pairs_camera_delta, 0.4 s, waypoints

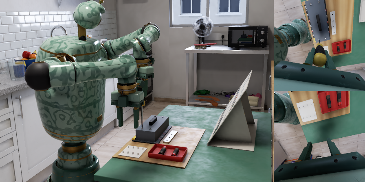R -31 120 1156, 4 97 24, 92 6 -38, 50. L 20 9 1388, 2 97 23, 67 15 -72, 29. Base. Camera 568, -3 -97 -24

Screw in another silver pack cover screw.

R: position x=+0 y=+0 z=+0 | L: position x=+1 y=+6 z=+2 rotation rx=+0.4 ry=+10.3 rz=+2.6 grip=-29 | base forward=+0 left=+0 turn_left=+0.0
